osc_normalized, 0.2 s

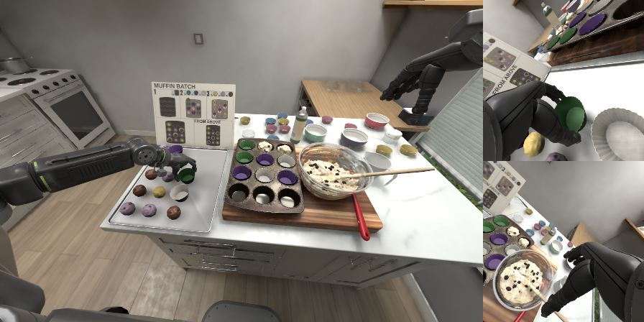R 477 -277 1292, 0 0 -100, 100 0 0, 81, tips 13 -10 103, 18 89 104, 3 90 105, -11 90 102, -24 88 86. L 529 272 956, 0 0 -100, -81 59 0, 61, tips 12 -3 105, 20 -77 106, 5 -77 105, -8 -34 55, -18 -33 50. Base. Camera 135 9 1440, 71 8 -70, 11 -99 0

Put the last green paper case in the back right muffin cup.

[0.000, 0.000, 0.000, 0.000, 0.000, 0.000, -1.00, 0.000, 0.000, 0.000, 0.000, 0.000, 0.000, 0.000, 0.000, 0.000, 0.000, 0.000, 0.000, 0.000, 0.000, 0.000, -0.005, -0.018, 0.158, 0.000, 0.001, 0.015, -0.08, 0.006, -0.034, -0.001, -0.005, 0.014, 0.000, 0.000, 0.012, 0.003, 0.000, 0.001, -0.019, -0.002, 0.000, -0.008, 0.000, 0.000, 0.000]
